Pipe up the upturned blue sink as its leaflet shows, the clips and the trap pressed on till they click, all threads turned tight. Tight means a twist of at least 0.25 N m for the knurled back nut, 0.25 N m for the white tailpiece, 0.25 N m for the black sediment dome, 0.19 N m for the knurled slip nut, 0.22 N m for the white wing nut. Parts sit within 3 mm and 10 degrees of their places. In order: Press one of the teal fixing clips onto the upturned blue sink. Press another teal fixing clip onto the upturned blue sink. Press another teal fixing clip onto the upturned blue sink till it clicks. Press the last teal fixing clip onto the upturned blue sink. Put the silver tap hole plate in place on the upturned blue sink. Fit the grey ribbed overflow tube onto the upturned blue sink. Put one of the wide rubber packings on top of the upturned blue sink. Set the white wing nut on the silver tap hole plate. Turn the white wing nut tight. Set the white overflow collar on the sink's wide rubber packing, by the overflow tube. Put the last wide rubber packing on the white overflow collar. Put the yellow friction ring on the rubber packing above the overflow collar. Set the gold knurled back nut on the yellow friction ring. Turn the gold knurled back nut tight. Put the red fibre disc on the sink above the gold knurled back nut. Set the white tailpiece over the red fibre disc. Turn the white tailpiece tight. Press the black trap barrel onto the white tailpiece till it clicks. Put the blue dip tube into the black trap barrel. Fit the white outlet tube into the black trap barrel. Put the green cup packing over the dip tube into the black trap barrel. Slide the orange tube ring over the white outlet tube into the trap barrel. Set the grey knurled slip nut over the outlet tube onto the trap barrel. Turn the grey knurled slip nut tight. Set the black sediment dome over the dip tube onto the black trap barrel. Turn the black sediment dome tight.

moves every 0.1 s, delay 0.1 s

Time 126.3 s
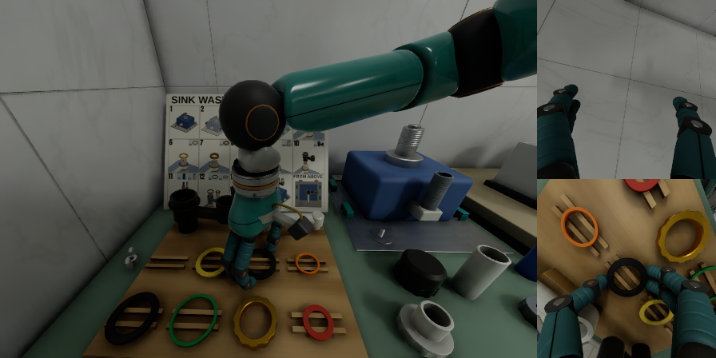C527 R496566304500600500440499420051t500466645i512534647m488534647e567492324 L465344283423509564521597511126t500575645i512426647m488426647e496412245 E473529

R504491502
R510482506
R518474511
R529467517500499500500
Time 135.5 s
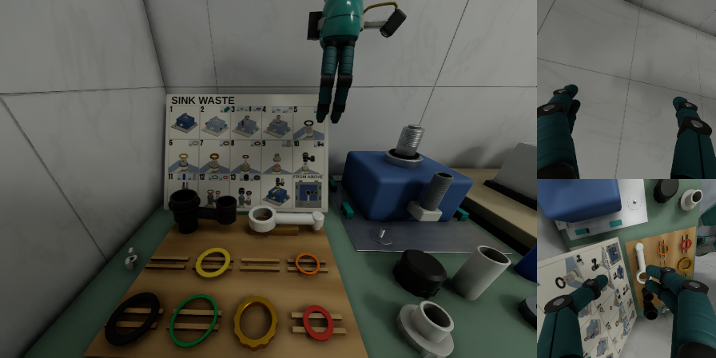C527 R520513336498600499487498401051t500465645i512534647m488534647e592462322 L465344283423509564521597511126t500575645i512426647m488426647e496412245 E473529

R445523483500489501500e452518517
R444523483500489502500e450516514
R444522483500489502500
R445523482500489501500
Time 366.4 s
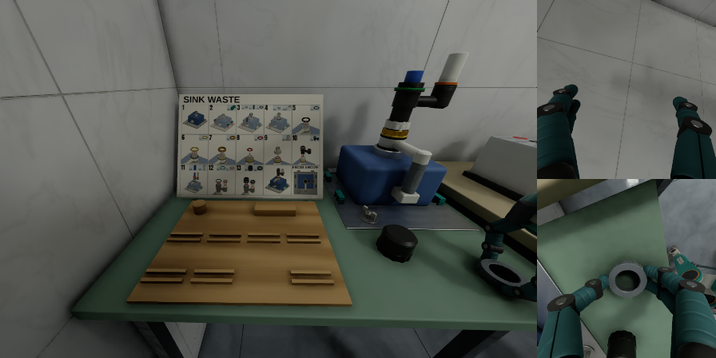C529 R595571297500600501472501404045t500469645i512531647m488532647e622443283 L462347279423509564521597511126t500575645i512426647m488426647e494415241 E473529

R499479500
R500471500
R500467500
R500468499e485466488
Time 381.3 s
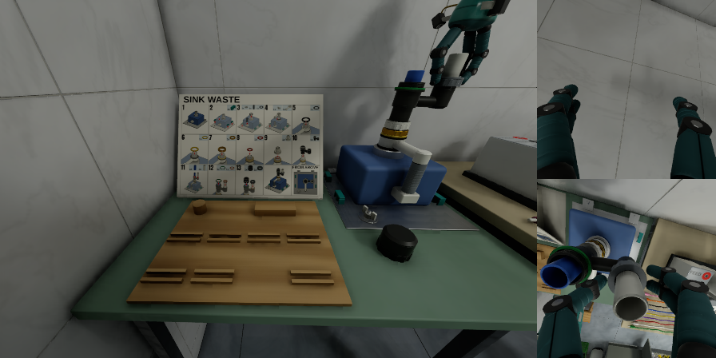C529 R601500370500600501588500548054t500464645i512535647m488535646e615452297 L462347279423509564521597511126t500575645i512426647m488426647e493415241 E473529

R500500500500445499500
R500500500500444499500
R500500500499444500500e499498500
R500500500499445500500
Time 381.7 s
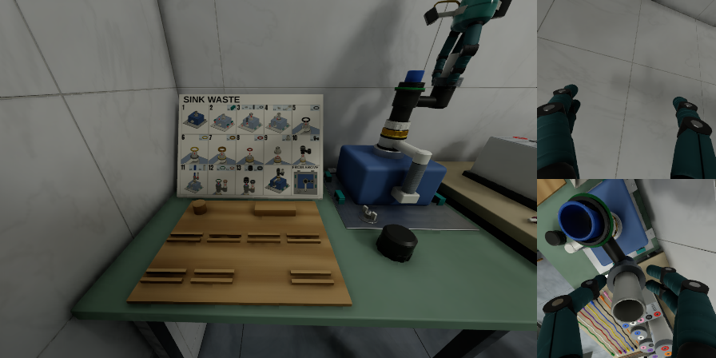C529 R601500370500600501523499597054t500464645i512535647m488535646e615452297 L462347279423509564521597511126t500575645i512426647m488426647e493415241 E473529

R500500500500445500500
R500500500500445499500
R500500500500445499500
R500500500499444500500
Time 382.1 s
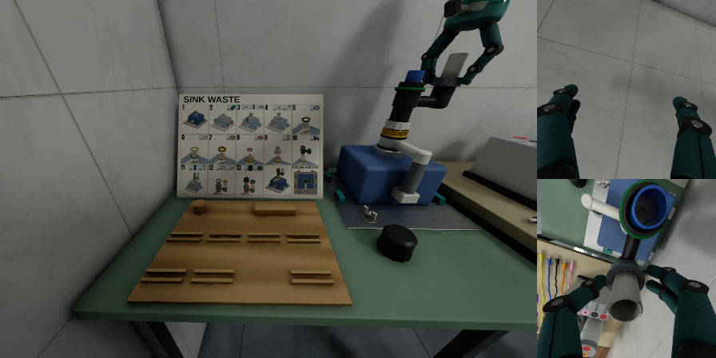C529 R601500370500600501444499583055t500464645i512535647m488535646e616452296 L462347279423509564521597511126t500575645i512426647m488426647e494415241 E473529

R500500500499444500500
R500501500500445499500
R500500500500445499500
R500499500499444500500
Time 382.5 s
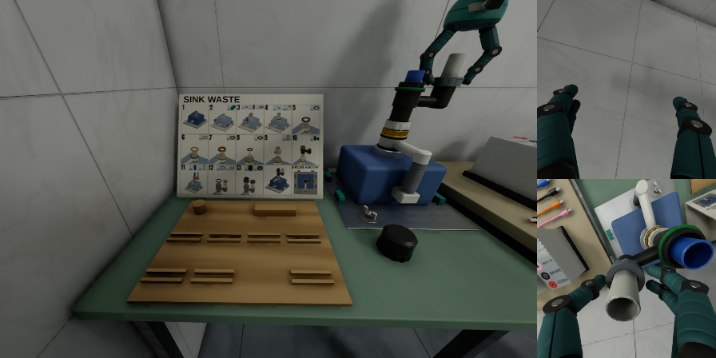C529 R602500370500600501401500515055t500463645i512535647m488535646e616452297 L462347279423509564521597511126t500575645i512426647m488426647e493415241 E473529

R500500500499444500500e499499501
R500500501500445499500
R500500500500445499500
R500501500499444500500
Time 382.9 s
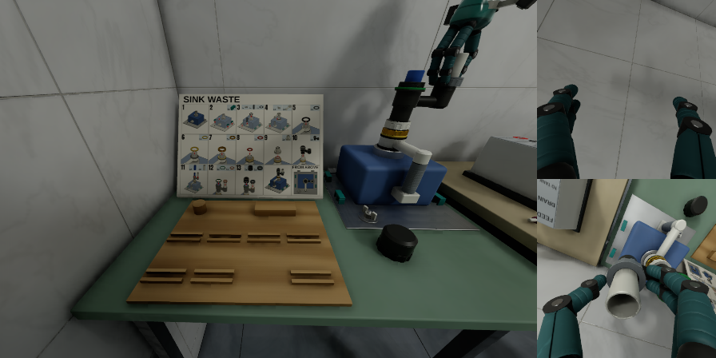C529 R601500370500600501423501437055t500463645i512535647m488535646e615452297 L462347279423509564521597511126t500575645i512426647m488426647e493415241 E473529

R500500500499457500500t500505500i500495499m500496500
R500500500500480500500
Rt500505500i500495500m500496500
Rt500499500i500500501m500496500
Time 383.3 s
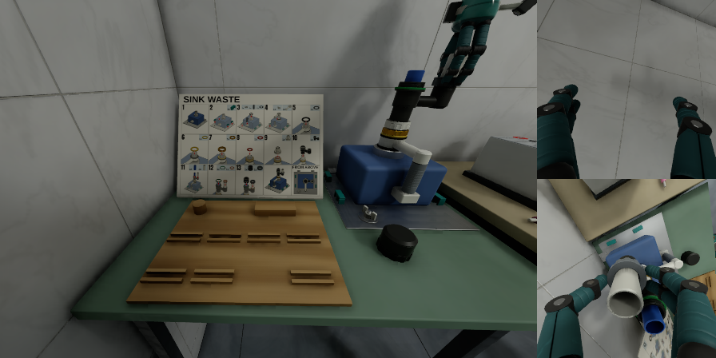C529 R601500370500600501462501408048t500467645i512532646m488532646e615453297 L462347279423509564521597511126t500575645i512426647m488426647e493415241 E473529

R500500500500500500500t500499500i500501500m500496500
Rt500501500i500499500m500500501
Rt500507499i500495499m500497500
Rt500512498i500491499m500493499
Rt500514497i500489498m500490498
hold
R500500500500512500500t500514497i500488498m500489498
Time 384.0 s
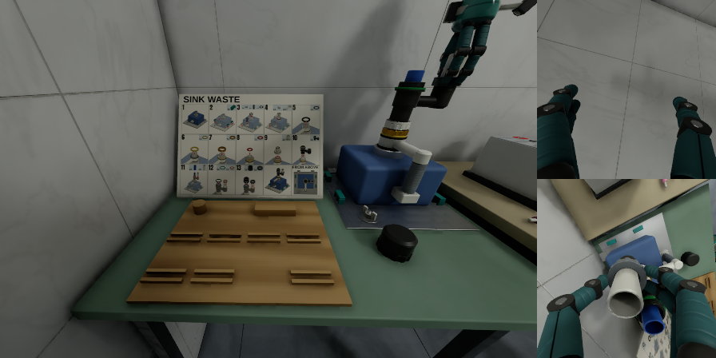C529 R601500370500600501462501408045t500468645i512531647m488530647e615453297 L462347279423509564521597511126t500575645i512426647m488426647e493415241 E473529

R500500500500534500500
R500500500501550500500
R500500500501555500500
R500500500501556500500e500496499
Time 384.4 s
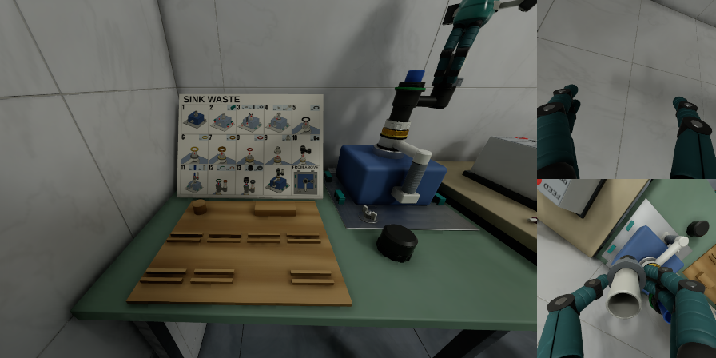C529 R602500370500600501414501449045t500468646i512531647m488529647e615453297 L462347279423509564521597511126t500575645i512426647m488426647e493415241 E473529

R500500500500555501500
R500500500500556501500
R500501500500555500500
R499501500501555500500
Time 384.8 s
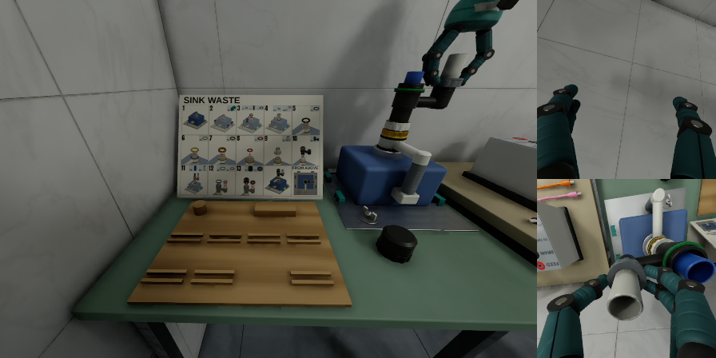C529 R602500370500600500404500529045t500468646i512530647m488529647e615452297 L462348279423509564521597511126t500575645i512426647m488426647e494416241 E473529

R499501500501555500500
R499501500501555500500
R499501501500555501500
R499501501501556501500
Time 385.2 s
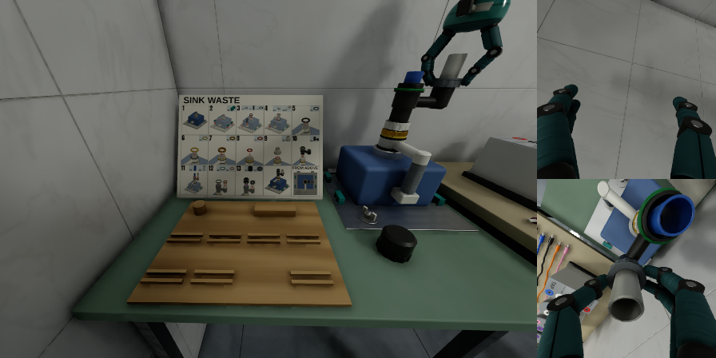C529 R602500370500600501457500590045t500468646i512530647m488529647e615453297 L462348279423509564521597511126t500575645i512426647m488426647e494416241 E473529

R499501501501555501500
R499501501501555501500
R499501501501556500500e500497498
R499501502501555500500
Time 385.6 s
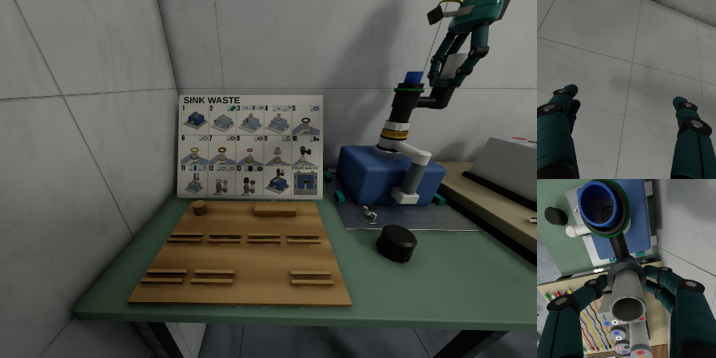C529 R602501370500600500537500593045t500468645i512530647m488529647e615452297 L462347279423509564521597511126t500575645i512426647m488426647e494416241 E473529

R499501502501555500500
R499501502501556500500
R500501501501556500500
R500501501502555500500
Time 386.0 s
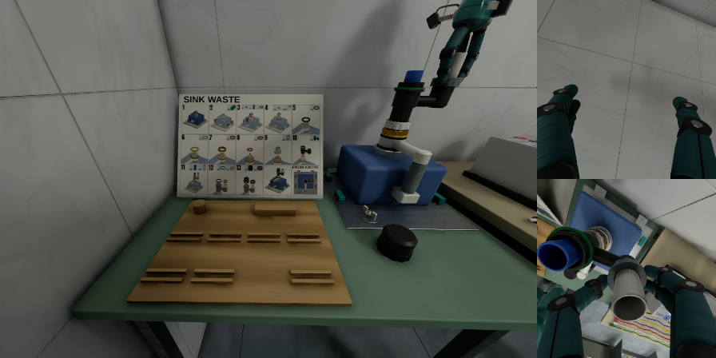C529 R601500370499600500594501535045t500468645i512531647m488530647e615452297 L462347279423509564521597511126t500575645i512426647m488426647e493415241 E473529

R500501501501555499500
R501501501500556499500
R501501501500556500500
R501501500501556500500e501496498
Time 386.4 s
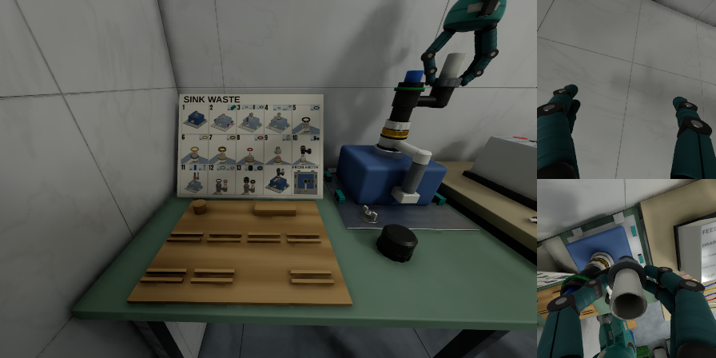C529 R601500370499600501589501455045t500468645i512531647m488530647e615452297 L462347279423509564521597511126t500575645i512426647m488426647e494415241 E473529

R501501500501556499500
R501501500500543499500
R501501500500521500500
hold
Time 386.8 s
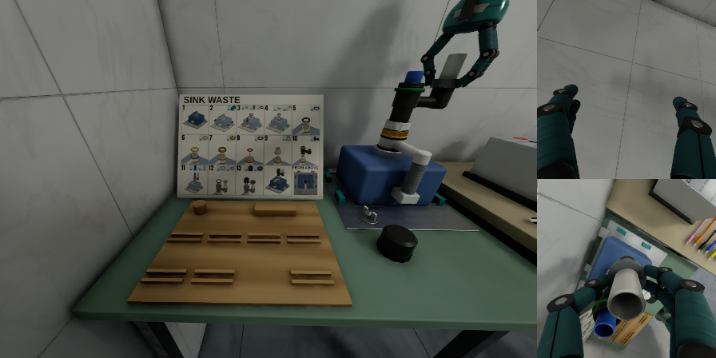C529 R601501370500600501548501412045t500468645i512531647m488529647e616451296 L462347279423509564521597511126t500575645i512426647m488426647e494415241 E473529

hold
Rt500511498i500492498m500492498
Rt500504499i500497499m500497499
Rt500499500i500501500m500501500
Rt500498500i500502500m500502500
Rt500497500i500503500m500503500
Rt500497500i500504500m500504500
Rt500497500
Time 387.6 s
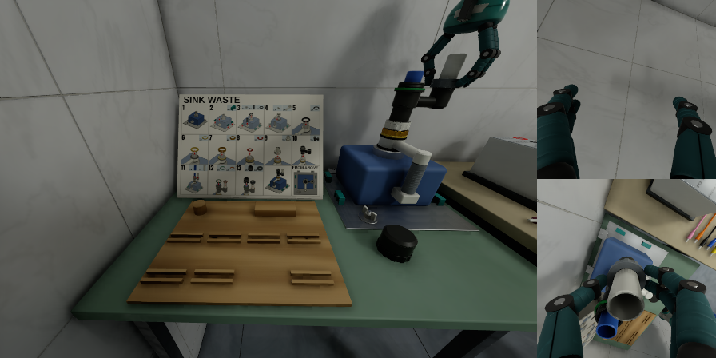C529 R602501370500600501547501412051t500465646i512533647m488532647e616451296 L462347279423509564521597511126t500575645i512426647m488426647e494415241 E473529

Rt500499500m500503500
R499500500500496500500
R500500500499477500500
R500500500499456500500
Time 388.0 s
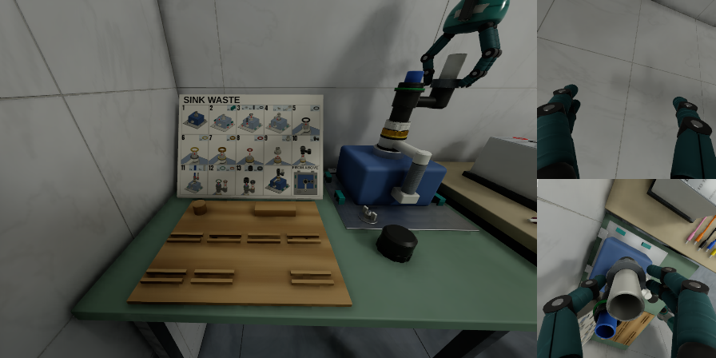C529 R602501370500600501560501420055t500463646i512536647m488535647e615451296 L462347279423509564521597511126t500575645i512426647m488426647e494415241 E473529

R500500500500447499500
R500500500500445499500i500500499
R500500500499444500500
R500500500499445500500
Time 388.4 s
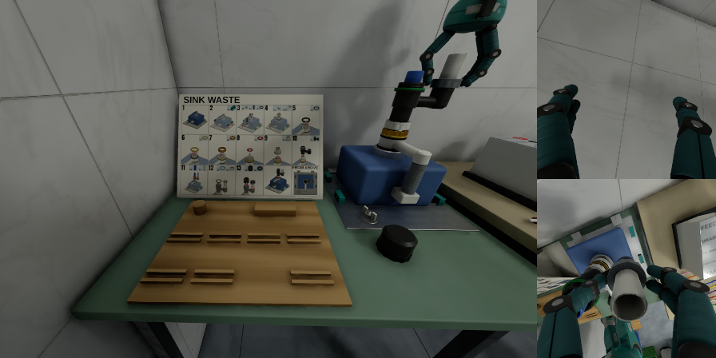C529 R601501370500600501599500488055t500463646i512536646m488535647e615452297 L462347279423509564521597511126t500575645i512426647m488426647e494415241 E473529

R500500500500445500500
R500500500500445500500e500496498
R500500500500444499500
R500499500500445499500
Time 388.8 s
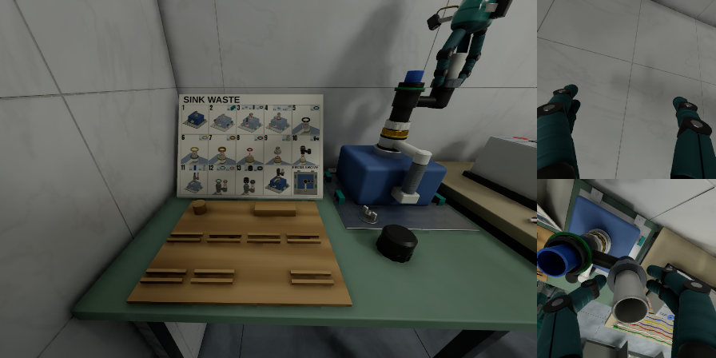C529 R601501370500600501576499565055t500463646i512536646m488535647e615451296 L462347279423509564521597511126t500575645i512426647m488426647e493415241 E473529

R500500500499445500500
R500500500499444500500
R500501500500444500500
R500500500500445499500
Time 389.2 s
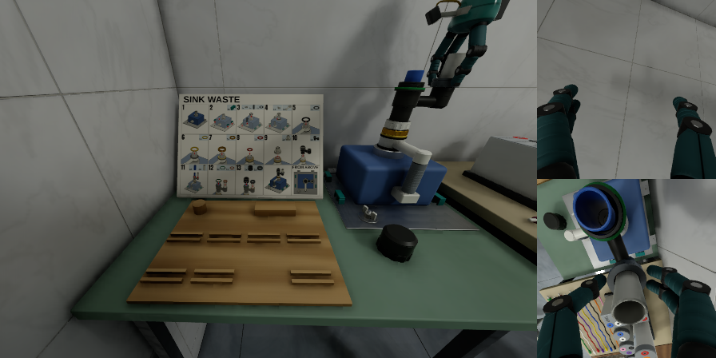C529 R601501370500600501503499600055t500463646i512536646m488535647e615452296 L462347279423509564521597511126t500575645i512426647m488426647e493415241 E473529

R500500500500445499500
R500500500499445500500
R500500500499444500500
R500500500500444499500
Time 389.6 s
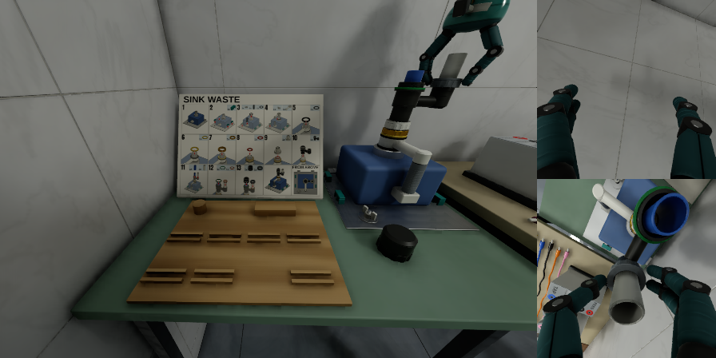C529 R601501370500600501428499569055t500463646i512536646m488535647e615452297 L462347279423509564521597511126t500575645i512426647m488426647e493415241 E473529

R500500500500445499500
R500500500499445500500
R500500500499445500500e499498500
R500500500500445499500
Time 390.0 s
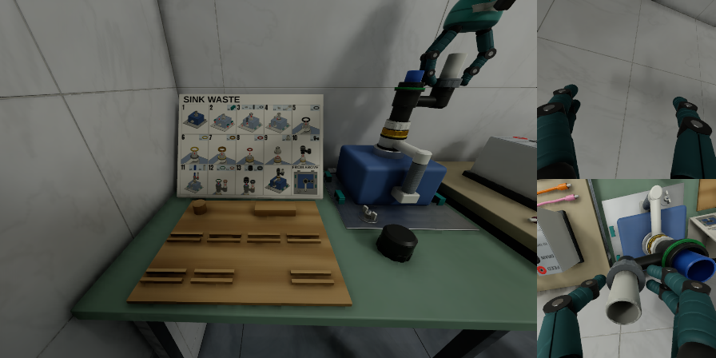C529 R601501370500600501400500494055t500463646i512536646m488535647e615452297 L462347279423509564521597511126t500575645i512426647m488426647e493415241 E473529

R500499500500445499500
R500500500499444500500
R500501500499444500500
R500501500500448500500t500504500i500496501m500496500
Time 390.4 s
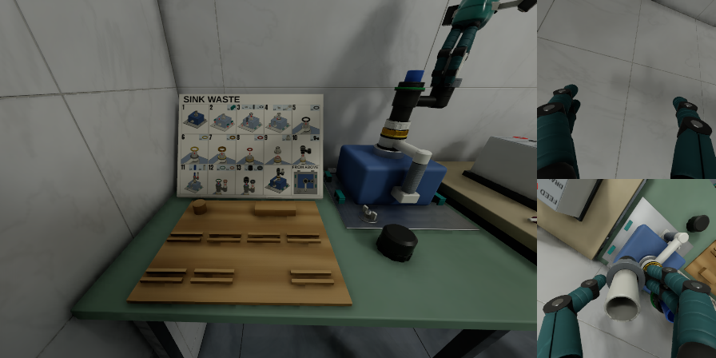C529 R601501370500600501438500422055t500463646i512536646m488535647e615452297 L462347279423509564521597511126t500575645i512426647m488426647e493415241 E473529

R500500500500468500500t500505500i500495501m500495500
R500499500500488500500t500505500m500495500
Rt500499500i500495500m500495500
Rt500499500i500494500m500494500
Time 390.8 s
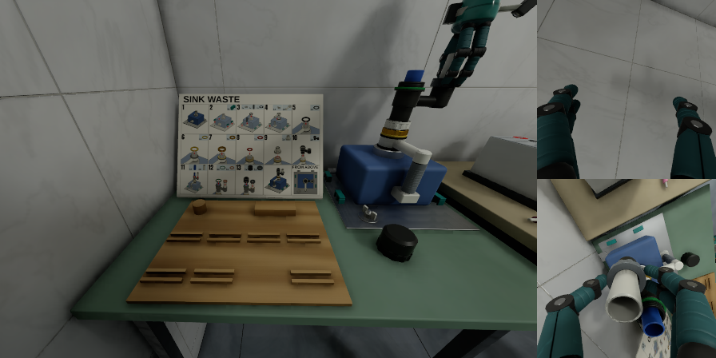C529 R601500370500600501463501407049t500465646i512531647m488530647e615452297 L462347279423509564521597511126t500575645i512426647m488426647e493415241 E473529

Rt500503499i500498499m500498499
Rt500510499i500496499m500496499
Rt500515497i500493498m500493498
R500500500500504500500t500515497i500490498m500490498
R500500500500523500500t500515496i500489497m500489497
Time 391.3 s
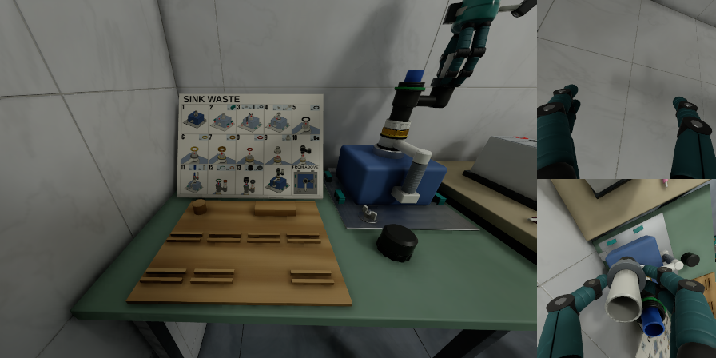C529 R602500370500600501461501408046t500467646i512530647m488530647e615452297 L462347279423509564521597511126t500575645i512426647m488426647e493415241 E473529

R500500500500544500500
R500500500501554500500
R500500500501556500500
R500500500500556500500e499496499
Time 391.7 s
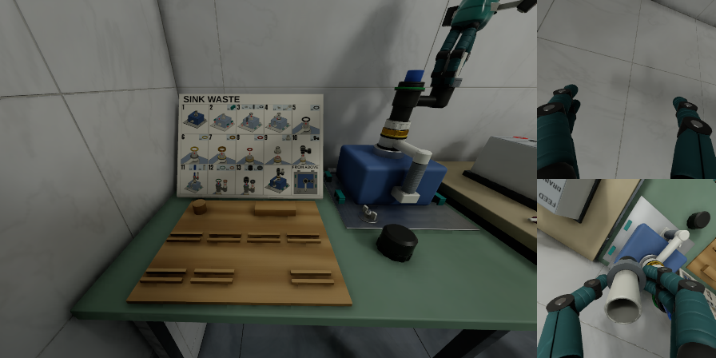C529 R602501370500600501409501458045t500467645i512530646m488529646e615453297 L462347279423509564521597511126t500575645i512426647m488426647e493415241 E473529

R500500500500555501500
R500500500501556500500
R500500499501556500500
R500500500500556501500
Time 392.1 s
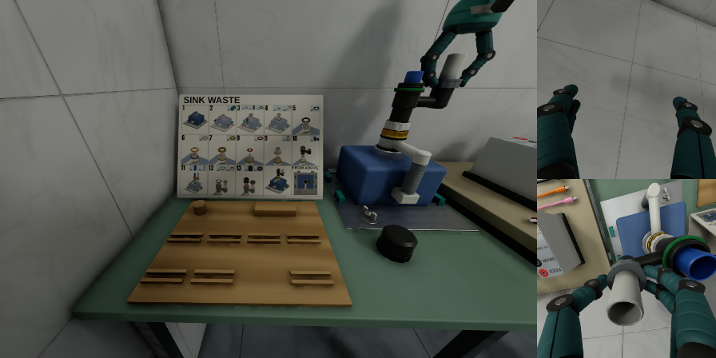C529 R601501370501600501408500539045t500468645i512530646m488530646e616452296 L462347279423509564521597511126t500575645i512426647m488426647e494416241 E473529

R500500500500555501500
R500500500501555500500
R500500500501555500500
R500500500501555501500
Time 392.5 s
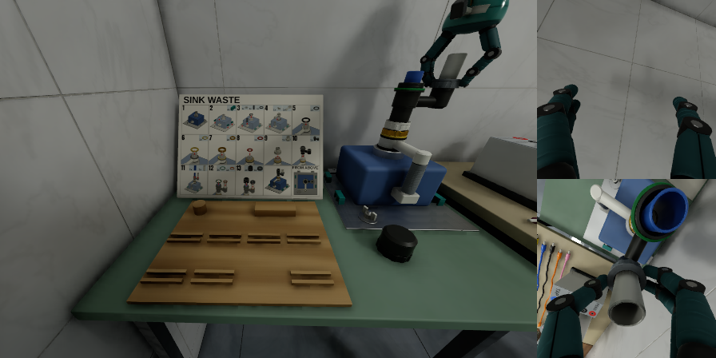C529 R602501370501600501466500594045t500468645i512530646m488530647e615452297 L462347279423509564521597511126t500575645i512426647m488426647e494416241 E473529

R500500500501556501500
R500500501501556500500
R500500501501555500500
R500500501501556500500
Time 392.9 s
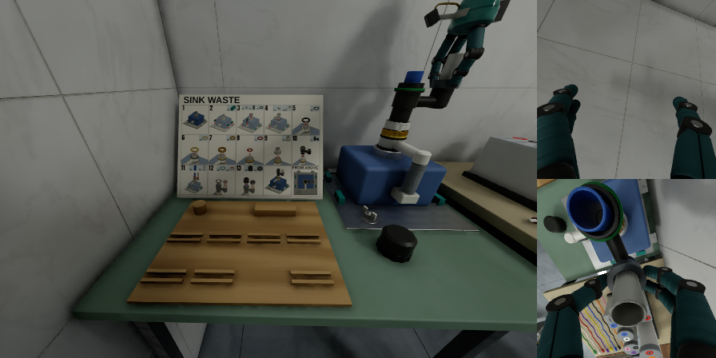C529 R601501370500600500546500589045t500468645i512530646m488530647e615453297 L462347279423509564521597511126t500575645i512426647m488426647e494415241 E473529

R500500501501556500500
R501501501501555500500e500495498
R501501500501555500500
R501500500501556499500
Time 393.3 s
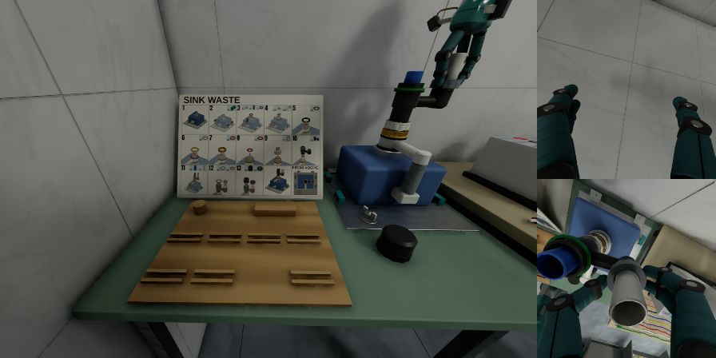C529 R601501370499600500597501526045t500468645i512530646m488530647e615451297 L462347279423509564521597511126t500575645i512426647m488426647e494415241 E473529

R501501500501556499500
R501501500501556499500
R501501500500555500500
R501501500500555500500
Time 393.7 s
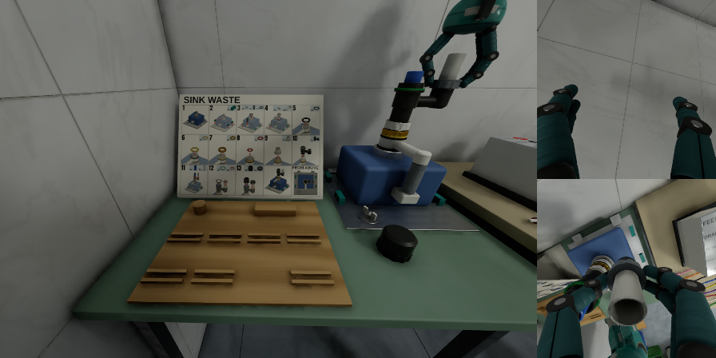C529 R601501370499600501584501446045t500468645i512530646m488530646e616451296 L462347279423509564521597511126t500575645i512426647m488426647e494415241 E473529

R501500500500551500500
R500500500500532499500
R500500500500512499500
hold
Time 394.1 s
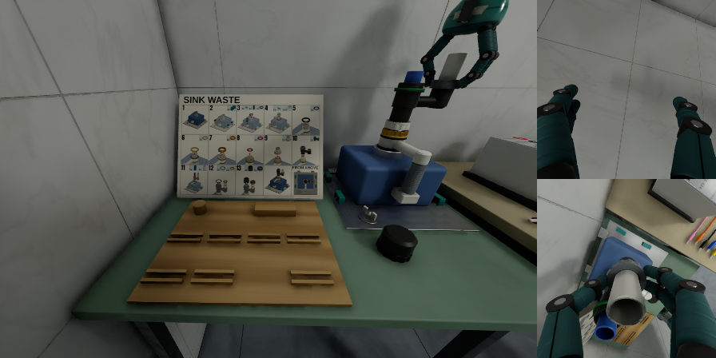C529 R601501370500600501548501412045t500468645i512530646m488530646e616451296 L462347279423509564521597511126t500575645i512426647m488426647e494415241 E473529

hold
Rt500510498i500492498m500491498
Rt500503500i500497500m500497500
Rt500499500i500501500m500501500
Rt500498500i500502500m500502500
Rt500497500i500503500m500503500
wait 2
Ri500502500m500502500
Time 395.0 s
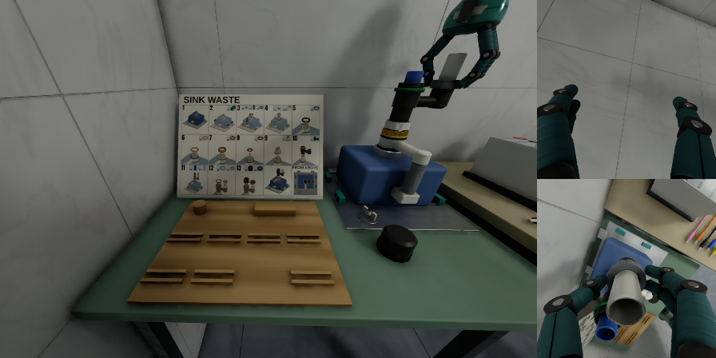C529 R601501370500600501548501412052t500464645i512533647m488533647e616451296 L462347279423509564521597511126t500575645i512426647m488426647e494415241 E473529

R500500500500497500500m500502500
R500500500499477500500
R500500500499457500500
R500500500500448500500
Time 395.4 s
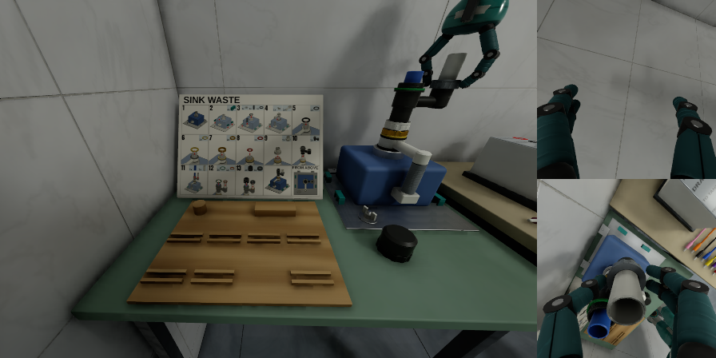C529 R601501370500600501574500433054t500464645i512535647m488535647e615452297 L462347279423509564521597511126t500575645i512426647m488426647e494415241 E473529

R500500500500446500500
R500500500500445499500
R500500500500445499500
R500500500499445500500e499497499
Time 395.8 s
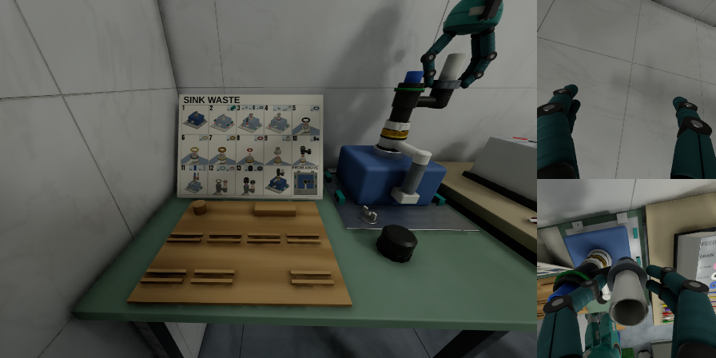C529 R601501370500600501600499509054t500464645i512535647m488535647e616452296 L462347279423509564521597511126t500575645i512426647m488426647e494415241 E473529

R500500500499446500500
R500499500500445500500
R501500500500445499500
R500500500500445499500
